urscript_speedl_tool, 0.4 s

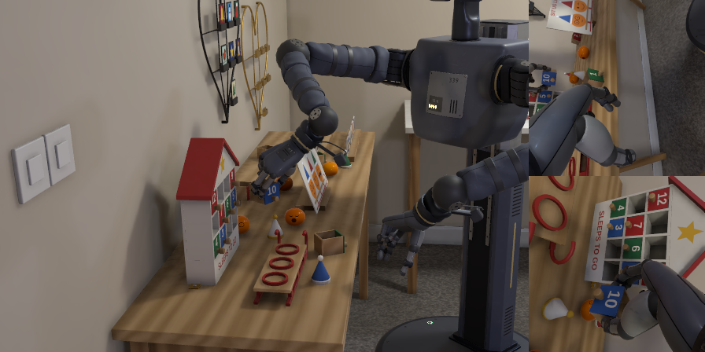R -10 523 1617, -37 80 47, -73 6 -68, 45, tips 15 16 124, 24 76 125, 6 76 125, -10 42 56, -22 42 51. L 263 631 1388, -40 91 -14, 33 0 -94, 72, tips 15 -3 124, 24 -90 126, 6 -90 126, -10 -40 66, -21 -39 59. Base. Camera 667, -1 29 96, 100 4 0

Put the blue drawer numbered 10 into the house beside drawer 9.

speedl(in_tool([0.051, 0.105, -0.131, -0.50, -0.14, -0.48]), a=5) # right
rq_move(175) # right
set_thumb([0.000, 0.000, 0.000]) # right
set_index([0.000, 0.000, 0.000]) # right
set_middle([0.000, 0.000, 0.000]) # right
set_ring([0.000, 0.000, 0.000]) # right
set_little([0.000, 0.000, 0.000]) # right
speedl(in_tool([0.000, 0.000, 0.000, 0.00, 0.00, 0.00]), a=5) # left
rq_move(63) # left
set_thumb([0.000, 0.000, 0.000]) # left
set_index([0.000, 0.000, 0.000]) # left
set_middle([0.000, 0.000, 0.000]) # left
set_ring([0.000, 0.000, 0.000]) # left
set_little([0.000, 0.000, 0.000]) # left
set_base([0.000, 0.000, 0.000])
